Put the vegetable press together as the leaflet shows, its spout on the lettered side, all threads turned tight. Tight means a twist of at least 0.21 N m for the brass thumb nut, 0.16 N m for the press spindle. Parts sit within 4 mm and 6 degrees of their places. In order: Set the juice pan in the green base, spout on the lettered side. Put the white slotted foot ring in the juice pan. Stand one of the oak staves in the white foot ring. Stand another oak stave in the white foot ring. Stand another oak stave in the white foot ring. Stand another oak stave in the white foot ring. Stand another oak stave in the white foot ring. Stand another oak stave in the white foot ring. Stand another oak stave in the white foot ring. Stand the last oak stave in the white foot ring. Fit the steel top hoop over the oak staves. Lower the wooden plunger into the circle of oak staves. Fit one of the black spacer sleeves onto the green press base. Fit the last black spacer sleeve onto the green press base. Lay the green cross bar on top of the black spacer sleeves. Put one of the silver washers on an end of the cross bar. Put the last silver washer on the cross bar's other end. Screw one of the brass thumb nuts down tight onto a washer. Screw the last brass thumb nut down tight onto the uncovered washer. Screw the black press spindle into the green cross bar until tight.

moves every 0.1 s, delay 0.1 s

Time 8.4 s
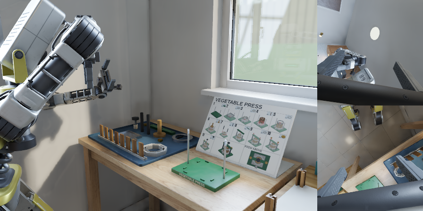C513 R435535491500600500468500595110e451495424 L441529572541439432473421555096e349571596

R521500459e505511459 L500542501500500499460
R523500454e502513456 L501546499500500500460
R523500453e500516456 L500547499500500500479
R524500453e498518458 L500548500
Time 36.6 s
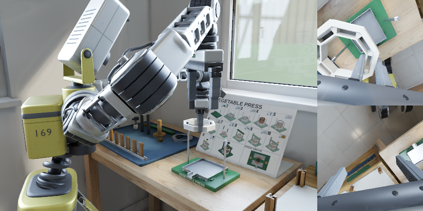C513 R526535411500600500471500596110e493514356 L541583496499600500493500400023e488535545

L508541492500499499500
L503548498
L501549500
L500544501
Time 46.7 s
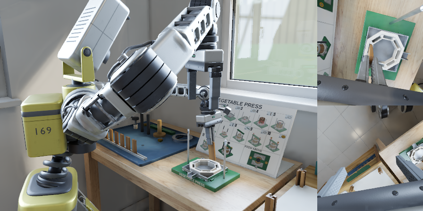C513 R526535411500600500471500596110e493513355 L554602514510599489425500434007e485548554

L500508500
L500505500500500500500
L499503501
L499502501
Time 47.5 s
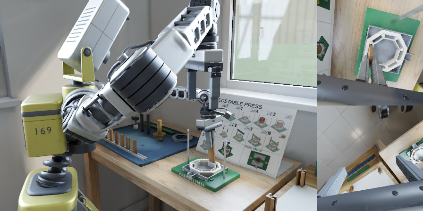C513 R526535411500600500471500596110e493513355 L554607513508599492425501434007e486549552

L502505496506500504500
L501504498504500502500
L501502499
L501501500500500501500
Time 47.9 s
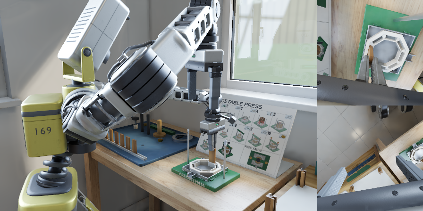C513 R526535411500600500471500596110e493513355 L555609512502600500424501434007e490549544

hold
hold
L499500500500500500515
hold
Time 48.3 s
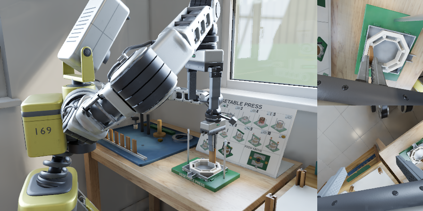C513 R526535411500600500471500596110e493513355 L555609512501600500424500434007e490549543

L500500500
hold
L500498500
L500487500
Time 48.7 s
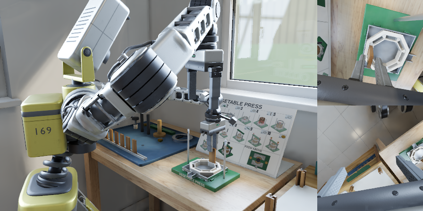C513 R526535411500600500471500596110e493513355 L555609512501600500425500434022e490549544

L499473501
L493464503
L486460507
L476463514e485478528
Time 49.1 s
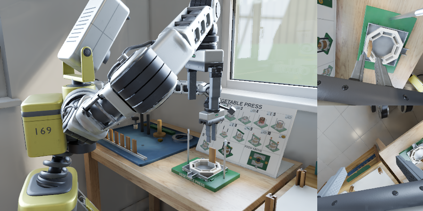C513 R526536411500600500471500596110e493513355 L553596513501600500425501434022e489544546

L467471519
L460480523
L456487525
L454495526500501501500
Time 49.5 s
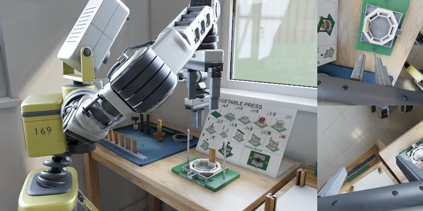C513 R526535411500600500471500596110e493513355 L538585521501600500425501434022e480536560

L454500525
L454503525
L454505526
L454509526
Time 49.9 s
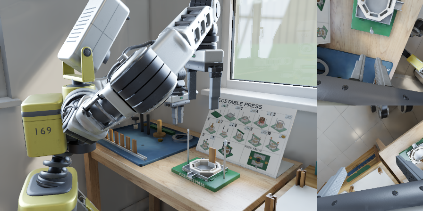C513 R526535411500600500471500596110e493513355 L517584532502600500424501435022e463537576

L454511525
L455513525
L455514525
L455516525
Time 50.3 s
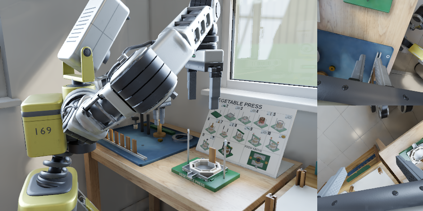C513 R526535411500600500471500596110e493513355 L497589543501600500424501435022e443540587

L456517524
L458519523500501501500
L461520522
L467519519
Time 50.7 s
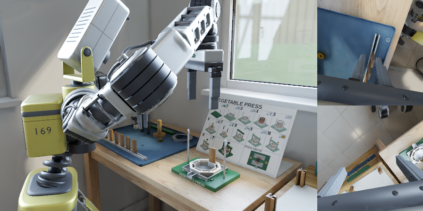C513 R526535411500600500471500596110e493513355 L477597553501600500423501436022e418545590

L474518514
L485518508
L494517504
L498511501
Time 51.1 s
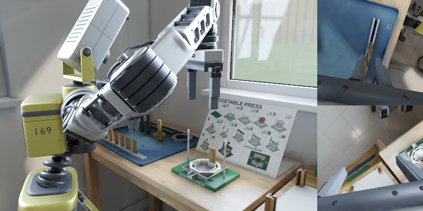C513 R526535411500600500471500596110e493513355 L468605558501600500423501436022e402546588

hold
hold
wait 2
L501510500
L502520500500499500500
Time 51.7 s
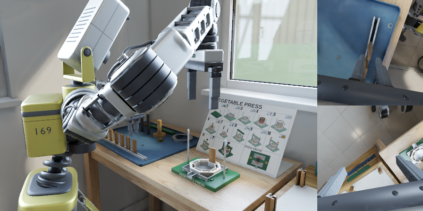C513 R526535411500600500471500596110e493513355 L467607558500600500423500436022e402546588

L501519500
L500513500
L500507500
hold
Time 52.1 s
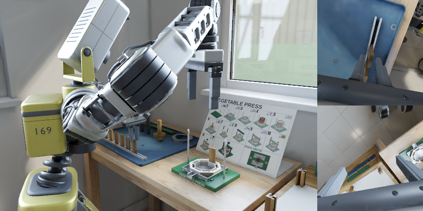C513 R526535411500600500471500596110e493513355 L468614558500600500424500435022e403547588

hold
hold
L500500500500500500478
hold
hold
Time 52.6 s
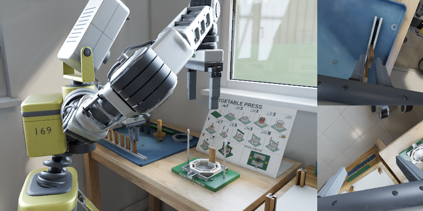C513 R526535411500600500471500596110e493513355 L468615558500600500424500435015e403547588

hold
L500494500
L500484500
L504475498500501500500
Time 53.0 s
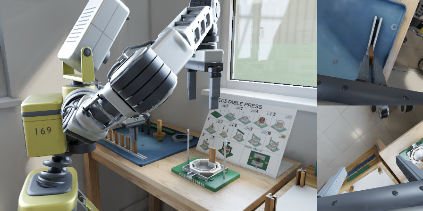C513 R526535411500600500471500596110e493513355 L468614558500600500424500435007e403547588

L510469493500503500500
L518466488501505500500
L525465484501506501500
L531466480501507501500e548489502
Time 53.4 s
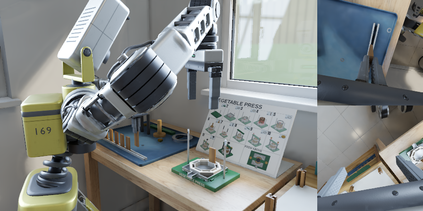C513 R526535411500600500471500596110e493513355 L472601555501600501421501439007e408546589

L534467478501508500500e551484499
L535469477502509500500
L535472476502509500500
L536474475501509500500
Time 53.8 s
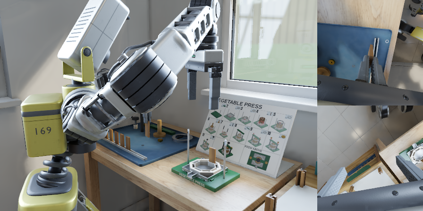C513 R526536411500600500471500596110e493513355 L487586546500600503414501449007e431540589

L538475475501509500500
L539477475502510500500
L539478474502510499500
L539481474502510499500e538482472
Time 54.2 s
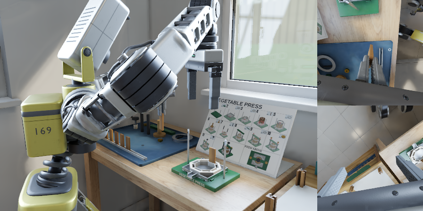C513 R526535411500600500471500596110e493513355 L504575535500600505408502462007e453534582

L540483474502510500500e534475468
L541485473502510500500e534480464
L542488472502510500500e533486461
L543493472502511500500
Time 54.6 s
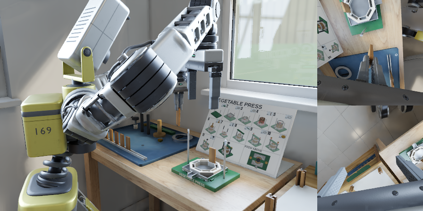C513 R526535411500600500471500596110e493513355 L522567524500600508403502476007e470525568

L543497472502511500500
L542504473502511500500
L542512474502510500500
L538523476502509500500
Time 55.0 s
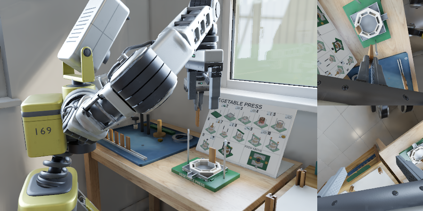C513 R526535411500600500471500596110e493513355 L541565512500599511400501493007e484523548

L532533480501508500500
L524542486501506500500
L516548491501504500500
L509549495
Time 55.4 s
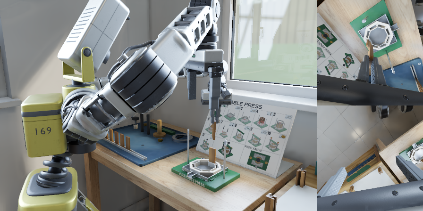C513 R526535411500600500471500596110e493513355 L555578503500599513400500505007e492531530

L504545499500501499500
L501537501
L500528501
L500518500
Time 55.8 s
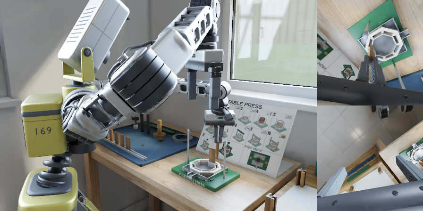C513 R526535411500600500471500596110e493513355 L558598501501599514400500507007e494541529

L500508500
hold
hold
L500504500
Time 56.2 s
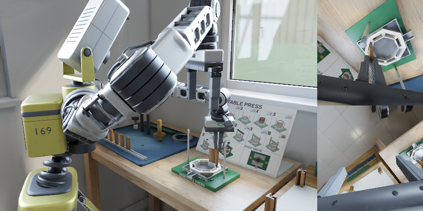C513 R526535411500600500471500596110e493513355 L558602501501599514400500507007e494543529

L500508499
L500508499
L500505499
L500503499
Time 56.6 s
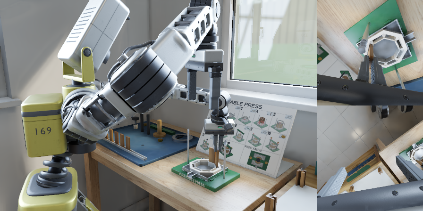C513 R526535411500600500471500596110e493513355 L558605501501599514400500507007e494544528

L500503499499500500500
L500503501497500500500
L500502503495500500500
L500503504493500501500
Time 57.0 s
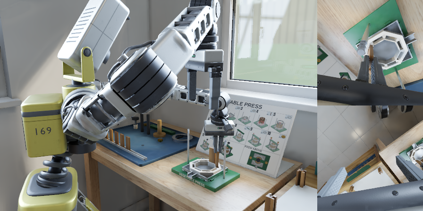C513 R526535411500600500471500596110e493513355 L558606501501599511400501507007e494545529

L501505505492500501500
L501506505494500500500
L500505503496500500500
hold
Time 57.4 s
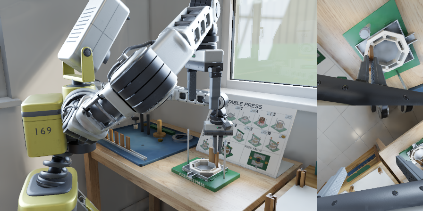C513 R526535411500600500471500596110e493513355 L558609503501600501400501507007e493547534

L500501500499500500500
hold
hold
L500501500500500500515
hold
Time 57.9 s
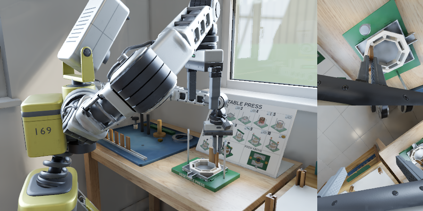C513 R526535411500600500471500596110e493513355 L558609503501600499400501507007e493548535

hold
hold
L500493500
L500481500
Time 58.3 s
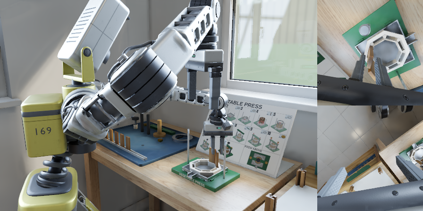C513 R526535411500600500471500596110e493513355 L558609503501600499400501507022e493548535

L497469502
L491462506500498500500
L482463513500496500500
L473468519500494501500
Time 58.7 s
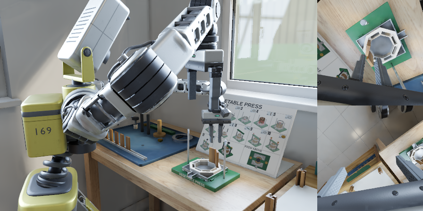C513 R526535411500600500471500596110e493513355 L555595505501600500400501505022e492542538

L466475524500492501500
L461482527500491501500
L459489528500491501500
L458494529499490501500
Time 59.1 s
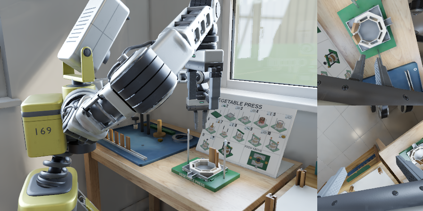C513 R526535411500600500471500596110e493513355 L540585516501600500400501493022e483535556

L457498529499490501500
L457501529500490501500
L458503529500490501500
L458505529500491501500e459500529
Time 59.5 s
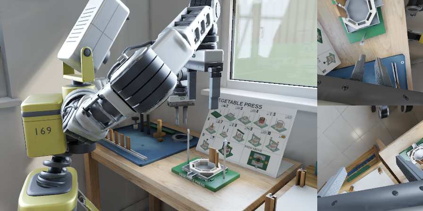C513 R526535411500600500471500596110e493513355 L521584528501600499402501478022e467535573

L458506530500491501500e457502526
L458507529500490501500
L458509529500490501500
L458511529500491501500
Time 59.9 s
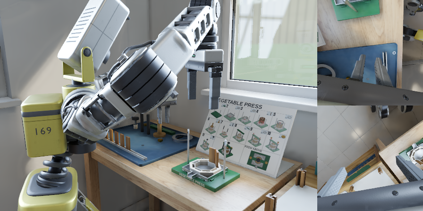C513 R526535411500600500471500596110e493513355 L502587540501600499407501464022e448537585

L458512529500491501500
L459512528500491501500
L460513528500491501500
L460514528500491500500
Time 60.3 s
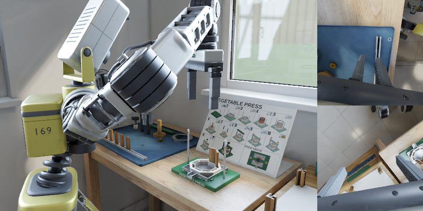C513 R526535411500600500471500596110e493513355 L483592553501600499413500451022e424542590

L460515527500491500500
L462516526501491501500
L467517523501492501500
L473516519500494500500
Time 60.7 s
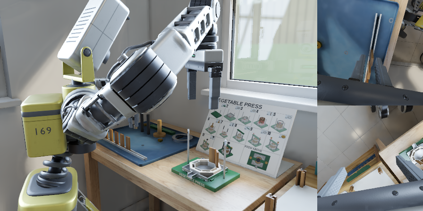C513 R526535411500600500471500596110e493513355 L466599564501600500420500440022e399546587

L481516513500496500500e476505489
L491517506e490505494
L497514502
hold
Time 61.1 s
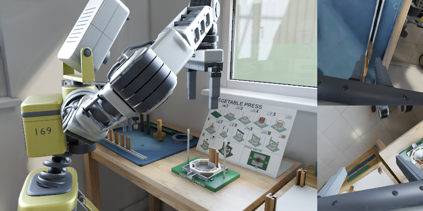C513 R526535411500600500471500596110e493513355 L459606569501600500423500436022e387548582

hold
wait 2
L501500500
hold
L501500500
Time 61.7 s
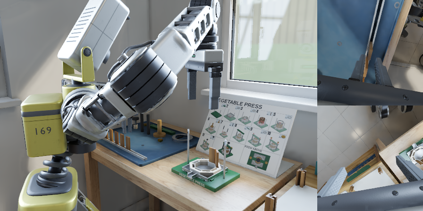C513 R526535411500600500471500596110e493513355 L459607569501600500423500436022e387548582

hold
hold
L500510500500499500500
L499520500
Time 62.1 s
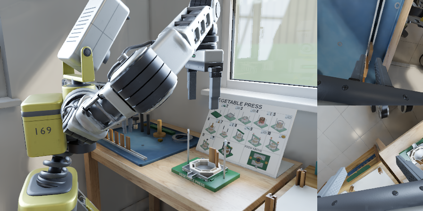C513 R526535411500600500471500596110e493513355 L459607569501600500423500436022e388548582

L499520500
L500513500
L500506499
L500502500
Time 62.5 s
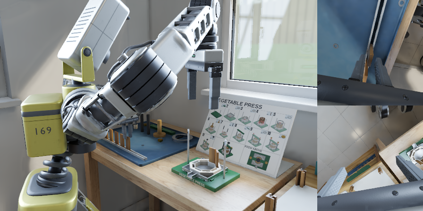C513 R526535411500600500471500596110e493513355 L459614569500600500424500435022e389548583

hold
L500500500
L500500500500500500478
hold
hold
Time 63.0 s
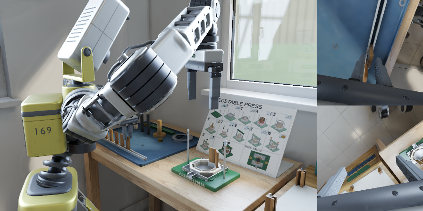C513 R526535411500600500471500596110e493513355 L459615569501600500424500435022e389547583

hold
L500498500
L500489500
L501480499
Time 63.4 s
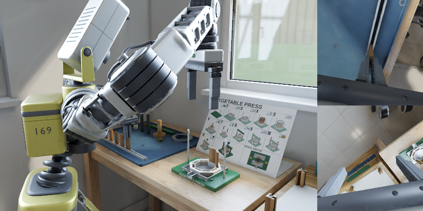C513 R526535411500600500471500596110e493513355 L459615569501600500424500435007e389547583

L504477497500499500500
L508477495500497500500
L516475490500495500500
L524473485500494499500
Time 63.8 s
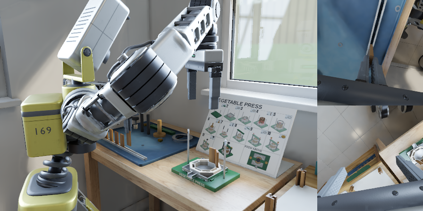C513 R526535411500600500471500596110e493513355 L460605568501600500425501434007e390547583

L530471481499492499500
L534469479499491498500
L536470477499491498500
L537471476500490498500
